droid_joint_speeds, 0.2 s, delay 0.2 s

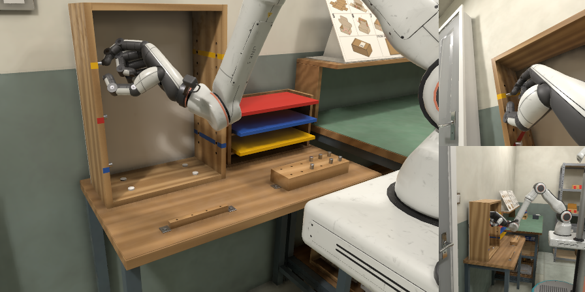R joints -17 40 115 12 -103 85, 698 344 346, 45 88 -15, 64 -20 74, 10, tips 24 45 155, 25 90 157, 9 61 103, -14 57 89, -31 56 80. Torso joints 515. Base. Camera -181 561 480, 80 -49 -35, -52 -85 0

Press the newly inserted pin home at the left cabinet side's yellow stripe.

[-0.09, 0.02, -0.03, 0.07, 0.03, -0.05, 0.93, 0.000, 0.000, 0.000, -0.001, -0.005, 0.003, 0.000, 0.000, 0.000, 0.000, 0.000, 0.008, -0.002, -0.001, 0.013, 0.000, 0.000, -0.001, -0.01]
